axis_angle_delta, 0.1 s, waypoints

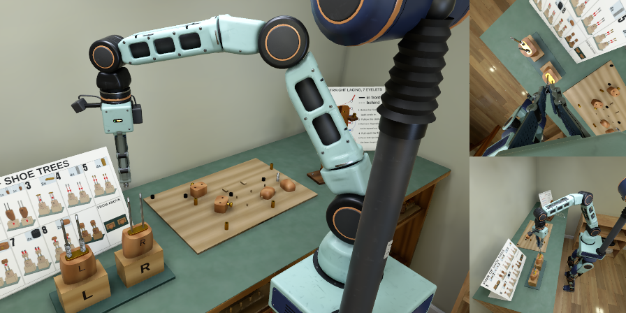R 466 311 344, 0 1 -100, 93 -37 -1, 11. Base. Camera -309 594 811, 69 -55 -47, -61 -79 3

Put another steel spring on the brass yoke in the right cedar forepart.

position: -0.1 -0.2 -1.0; rotation: 0.90 -0.44 -0.01 1.9; gripper: 0.0
base: 0.0 0.0 0.0
